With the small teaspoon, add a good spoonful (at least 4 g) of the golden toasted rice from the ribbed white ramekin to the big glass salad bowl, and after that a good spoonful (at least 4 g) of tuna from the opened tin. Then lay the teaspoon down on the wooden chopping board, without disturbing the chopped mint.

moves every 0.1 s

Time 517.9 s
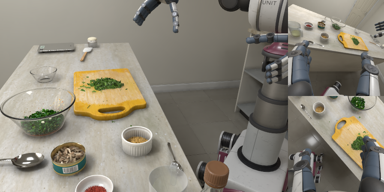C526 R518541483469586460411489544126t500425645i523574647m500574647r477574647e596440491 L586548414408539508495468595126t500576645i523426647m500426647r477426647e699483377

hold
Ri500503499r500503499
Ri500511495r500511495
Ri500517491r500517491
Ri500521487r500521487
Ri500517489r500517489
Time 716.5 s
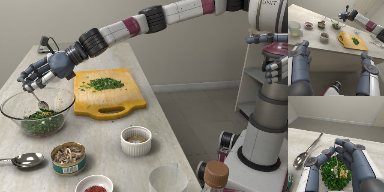C526 R421577425419546464457493590000t500489645i523506647m500505647r477507647e515542509 L586548415408539508495468595126t500576645i523426647m500426647r477426647e699483377

hold
hold
hold
hold
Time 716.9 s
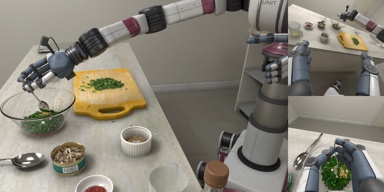C526 R421577425419546464457493590000t500489645i523506647m500505647r477507647e515542509 L586548415408539508495468595126t500576645i523426647m500426647r477426647e699483377

hold
hold
hold
hold
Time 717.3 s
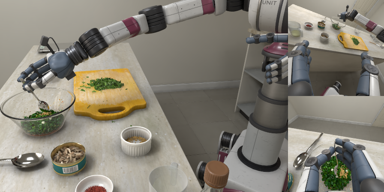C526 R421577425419546464457493590000t500489645i523506647m500505647r477507647e515542509 L586548415408539508495468595126t500576645i523426647m500426647r477426647e699483377

hold
hold
hold
hold
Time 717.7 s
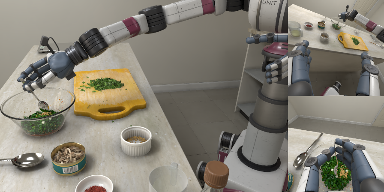C526 R421577425419546464457493590000t500489645i523506647m500505647r477507647e515542509 L586548415408539508495468595126t500576645i523426647m500426647r477426647e699483377

hold
hold
hold
hold
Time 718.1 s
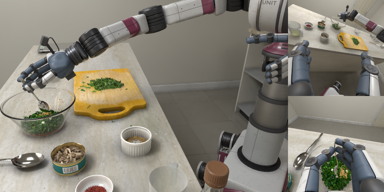C526 R421577425419546464457493590000t500489645i523506647m500505647r477507647e515542509 L586548414408539508495468595126t500576645i523426647m500426647r477426647e699483377

hold
hold
hold
hold
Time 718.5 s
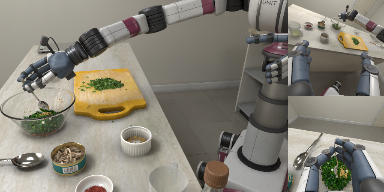C526 R421577425419546464457493590000t500489645i523506647m500505647r477507647e515542509 L586548414408539508495468595126t500576645i523426647m500426647r477426647e699483377

hold
hold
hold
hold
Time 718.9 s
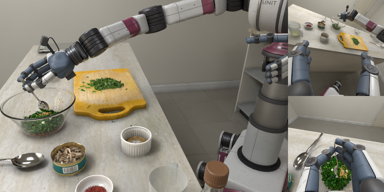C526 R421577425419546464457493590000t500489645i523506647m500505647r477507647e515542509 L586548415408539508495468595126t500576645i523426647m500426647r477426647e699483377

hold
hold
hold
hold
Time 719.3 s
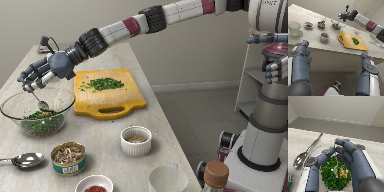C526 R421577425419546464457493590000t500489645i523506647m500505647r477507647e515542509 L586548415408539508495468595126t500576645i523426647m500426647r477426647e699483377

hold
hold
hold
hold
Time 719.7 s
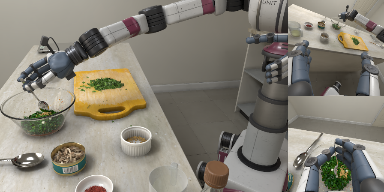C526 R421577425419546464457493590000t500489645i523506647m500505647r477507647e515542509 L586548415408539508495468595126t500576645i523426647m500426647r477426647e699483377

hold
hold
hold
hold
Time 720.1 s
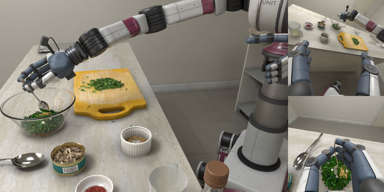C526 R421577425419546464457493590000t500489645i523506647m500505647r477507647e515542509 L586548414408539508495468595126t500576645i523426647m500426647r477426647e699483377

hold
hold
hold
hold
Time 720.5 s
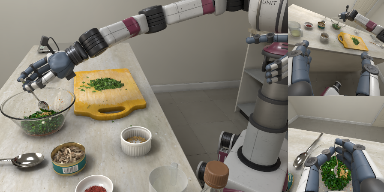C526 R421577425419546464457493590000t500489645i523506647m500505647r477507647e515542509 L586548415408539508495468595126t500576645i523426647m500426647r477426647e699483377

hold
hold
hold
hold
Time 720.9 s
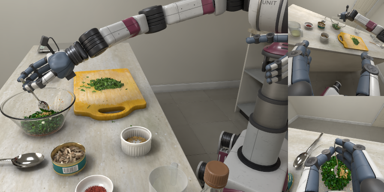C526 R421577425419546464457493590000t500489645i523506647m500505647r477507647e515542509 L586548415408539508495468595126t500576645i523426647m500426647r477426647e699483377

hold
hold
hold
hold
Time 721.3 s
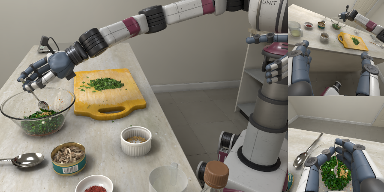C526 R421577425419546464457493590000t500489645i523506647m500505647r477507647e515542509 L586548415408539508495468595126t500576645i523426647m500426647r477426647e699483377

hold
hold
hold
hold
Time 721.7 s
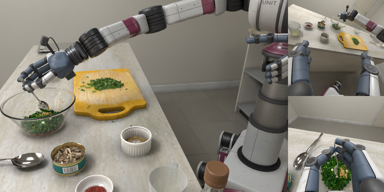C526 R421577425419546464457493590000t500489645i523506647m500505647r477507647e515542509 L586548415408539508495468595126t500576645i523426647m500426647r477426647e699483377

hold
hold
hold
hold
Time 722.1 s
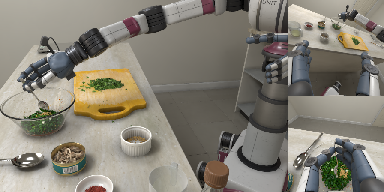C526 R421577425419546464457493590000t500489645i523506647m500505647r477507647e515542509 L586548414408539508495468595126t500576645i523426647m500426647r477426647e699483377

hold
hold
hold
hold
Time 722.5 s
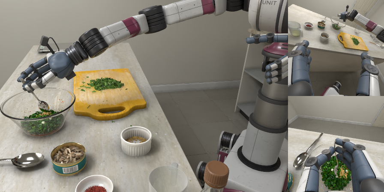C526 R421577425419546464457493590000t500489645i523506647m500505647r477507647e515542509 L586548414408539508495468595126t500576645i523426647m500426647r477426647e699483377

hold
hold
hold
hold
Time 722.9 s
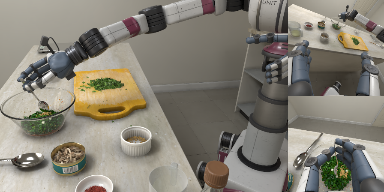C526 R421577425419546464457493590000t500489645i523506647m500505647r477507647e515542509 L586548415408539508495468595126t500576645i523426647m500426647r477426647e699483377

hold
hold
hold
hold
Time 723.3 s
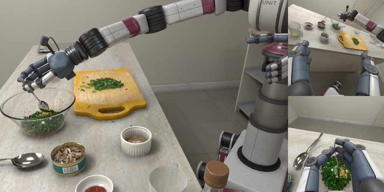C526 R421577425419546464457493590000t500489645i523506647m500505647r477507647e515542509 L586548415408539508495468595126t500576645i523426647m500426647r477426647e699483377

hold
hold
hold
R508493497502498501500
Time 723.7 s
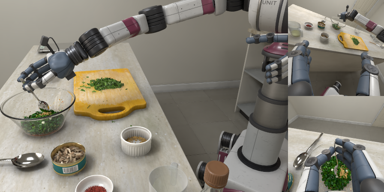C526 R421577425419546464457493590000t500489645i523506647m500505647r477507647e515542509 L586548414408539508495468595126t500576645i523426647m500426647r477426647e699483377

R516485494504496503500
R525476490507494505500
R531471487508493505500
R536472484509491506500
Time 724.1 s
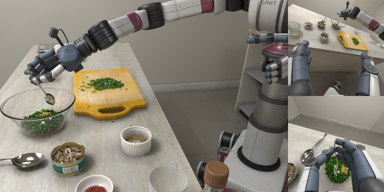C526 R430568421419544462450483585000t500489645i523506647m500505647r477507647e514539514 L586548415408539508495468595126t500576645i523426647m500426647r477426647e699483377

R539477484510490507500e498495509
R542488482512489508500
R544498481512489508500
R545507480512489508500
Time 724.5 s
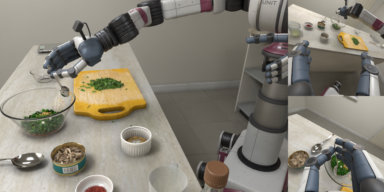C526 R448562414420542456441464573000t500489645i523506647m500505647r477507647e513537516 L586548415408539508495468595126t500576645i523426647m500426647r477426647e699483377

R546513480512489508500e502506496
R546516481512488508500e502508494
R545516481512488508500e502506492
R545516481512488508500e503506489
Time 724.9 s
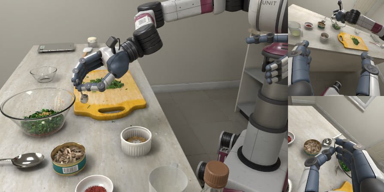C526 R465567407423540451437447557000t500489645i523506647m500505647r477507647e514540514 L586548414408539508495468595126t500576645i523426647m500426647r477426647e699483377

R546515480512489508500e504507485
R545516481512489508500
R544514481512489508500
R542512482511489508500
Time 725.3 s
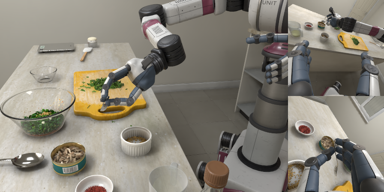C526 R486574397427540445437430533000t500489645i523506647m500505647r477507647e516542507 L586548414408539508495468595126t500576645i523426647m500426647r477426647e699483377

R540511483511490508500e505504483
R538510484510490507500e506505482
R536509485510491506500e506504482
R535507485509491506500
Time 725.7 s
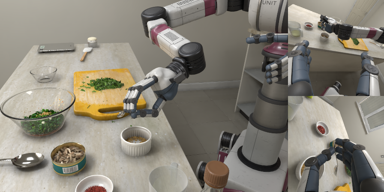C526 R501578391430541441441420515000t500489645i523506647m500505647r477507647e518544500 L586548414408539508495468595126t500576645i523426647m500426647r477426647e699483377

R533508486509492506500
R526514489507493505500
R518520492505495503500
R509520496
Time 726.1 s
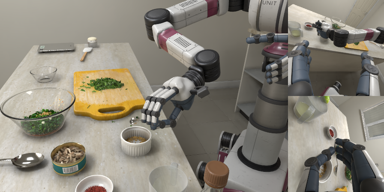C526 R514584386433542438448415498000t500489645i523506647m500505647r477507647e521545493 L586548414408539508495468595126t500576645i523426647m500426647r477426647e699483377

R503516499e504510499
R500509501
hold
hold
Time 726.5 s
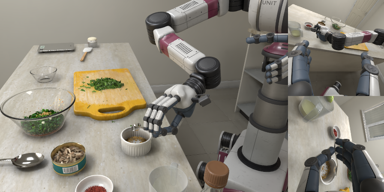C526 R515589386434542438448415498000t500489645i523506647m500505647r477507647e522547493 L586548415408539508495468595126t500576645i523426647m500426647r477426647e699483377

R500500500
hold
hold
hold
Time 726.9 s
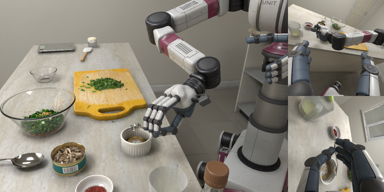C526 R515589386434543438448415498000t500489645i523506647m500505647r477507647e522547493 L586548414408539508495468595126t500576645i523426647m500426647r477426647e699483377

hold
hold
hold
hold
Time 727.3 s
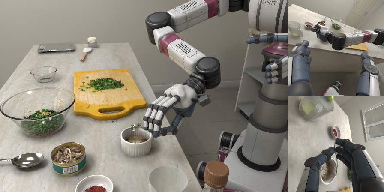C526 R515589386434543438448415498000t500489645i523506647m500505647r477507647e522547493 L586548414408539508495468595126t500576645i523426647m500426647r477426647e699483377

hold
hold
hold
hold
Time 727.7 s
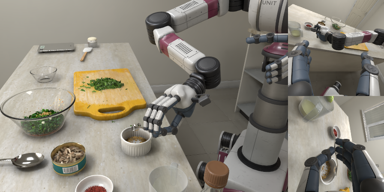C526 R515589386434543438448415498000t500489645i523506647m500505647r477507647e522547493 L586548414408539508495468595126t500576645i523426647m500426647r477426647e699483377

hold
hold
hold
hold
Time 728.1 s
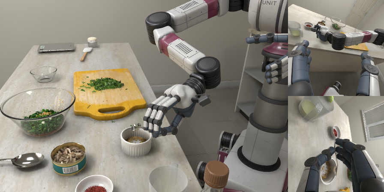C526 R515589386434543438448415498000t500489645i523506647m500505647r477507647e522547493 L586548414408539508495468595126t500576645i523426647m500426647r477426647e699483377

hold
hold
hold
hold
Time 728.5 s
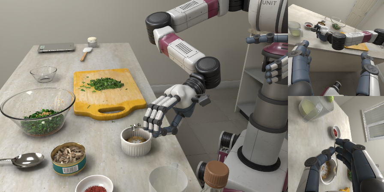C526 R515589386434543438448415498000t500489645i523506647m500505647r477507647e522547493 L586548414408539508495468595126t500576645i523426647m500426647r477426647e699483377

hold
hold
hold
hold
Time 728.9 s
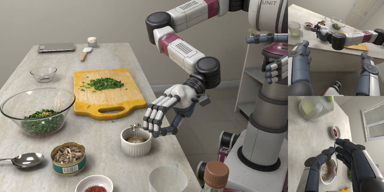C526 R515589386434543438448415498000t500489645i523506647m500505647r477507647e522547493 L586548414408539508495468595126t500576645i523426647m500426647r477426647e699483377

hold
hold
R500501501500499496500
R500503503500497492500
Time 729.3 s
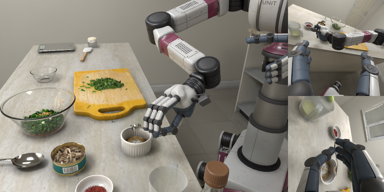C526 R515589386434543438447415497000t500489645i523506647m500505647r477507647e522547493 L586548414408539508495468595126t500576645i523426647m500426647r477426647e699483377

R498504506501495487500
R497505507502492484500
R497505508503491483500
R498506508503491483500
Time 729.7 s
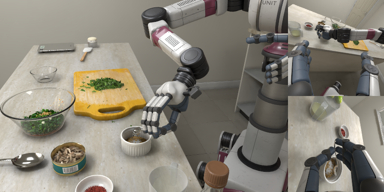C526 R515591388452558434430429489000t500489645i523506647m500505647r477507647e518543501 L586548414408539508495468595126t500576645i523426647m500426647r477426647e699483377

R499508509502490483500
R500510510501490484500
R500507508500493488500
R498504503500496493500
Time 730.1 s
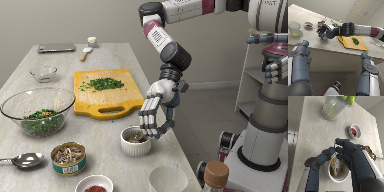C526 R515595392474567430419446478000t500489645i523506647m500505647r477507647e515540509 L586548415408539508495468595126t500576645i523426647m500426647r477426647e699483377

R487505493503497497500e501498492
R475505485506498500500e503496480
R480503486505498500500
R491501493502500501500
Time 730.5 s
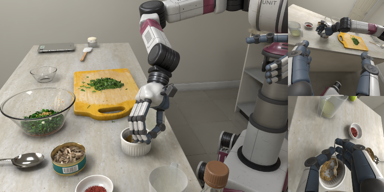C526 R508597388478571433418449473000t500489645i523506647m500505647r477507647e515538504 L586548414408539508495468595126t500576645i523426647m500426647r477426647e699483377

R498500499498503504500
R501502501496506508500
R503503500495508511500
R503503499493510513500
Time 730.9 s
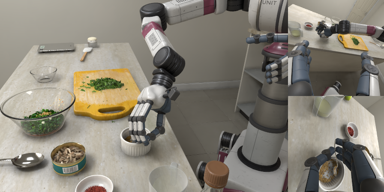C526 R508597387467566432422441481000t500489645i523507647m500505647r477507647e516541504 L586548414408539508495468595126t500576645i523426647m500426647r477426647e699483377

R503503499492510515500
R503504499493510515500
R504504498494510516500
R504504498496510516500
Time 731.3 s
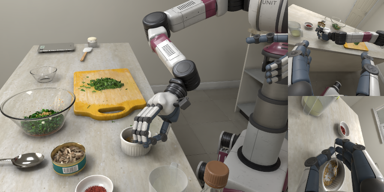C526 R508598387444549433435424498000t500489645i523507647m500505647r477507647e520550500 L586548415408539508495468595126t500576645i523426647m500426647r477426647e699483377

R505504498498509517500e515520482
R506504498500508518500
R506505498500507518500
R505503498500507518500
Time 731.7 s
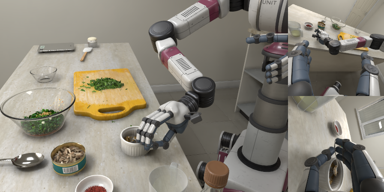C526 R510600386427532440456410506000t500489645i523507647m500505647r477507647e526557492 L586548415408539508495468595126t500576645i523426647m500426647r477426647e699483377

R505499497503506518500
R505496497507504518500
R504494497509502517500
R504494498511502515500e508501487
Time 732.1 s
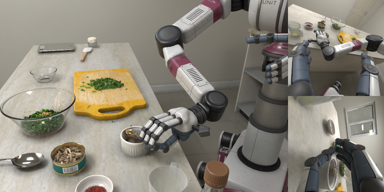C526 R512598385417516446481402501000t500489645i523507647m500505647r477507647e532558484 L586548414408539508495468595126t500576645i523426647m500426647r477426647e699483377

R505493498513501514500
R505492498514501512500
R504492499512500510500
R503495500509500507500
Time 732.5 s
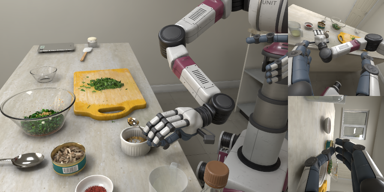C526 R514595385414510450499402482000t500489645i523507647m500505647r477507647e533557480 L586548414408539508495468595126t500576645i523426647m500426647r477426647e699483377

R501497500505500504500
hold
hold
hold
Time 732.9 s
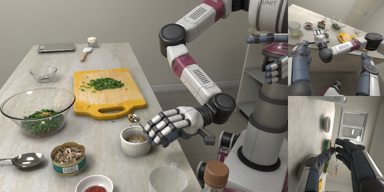C526 R514594385414509450503402478000t500489645i523507647m500505647r477507647e533556479 L586548414408539508495468595126t500576645i523426647m500426647r477426647e699483377

hold
hold
hold
hold
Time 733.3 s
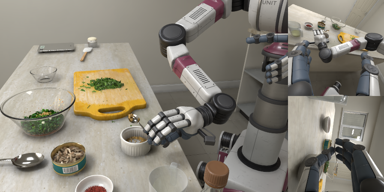C526 R514594385414509450502402478000t500489645i523507647m500505647r477507647e533556479 L586548414408539508495468595126t500576645i523426647m500426647r477426647e699483377

hold
hold
hold
hold
